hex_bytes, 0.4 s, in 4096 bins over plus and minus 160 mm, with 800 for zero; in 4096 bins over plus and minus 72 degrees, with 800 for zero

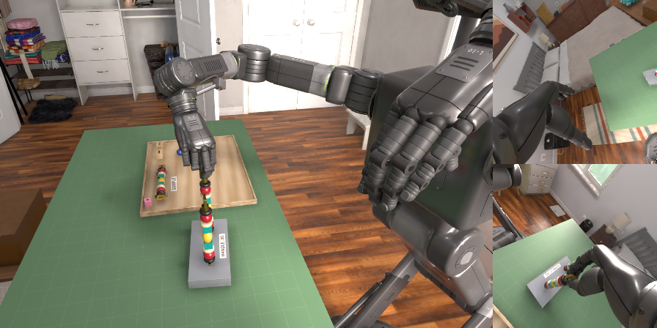R -98 430 700, 0 100 1, 48 1 -88, 3, tips 15 36 124, 23 52 125, 7 56 126, -10 40 66, -21 39 59. L 180 204 327, 0 100 0, 90 0 43, 96, tips 15 12 123, 21 -106 124, 4 -106 125, -13 -107 122, -28 -104 102. Base. Camera 643, 0 51 86, 100 0 0

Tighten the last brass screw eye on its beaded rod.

8017FE7FC7FE804C96FFF8148BD79F7F17A17D67F67A37C98018007C680F80C7CE8068067FD800800800000800800800800800800800800800800800800800800800800800800
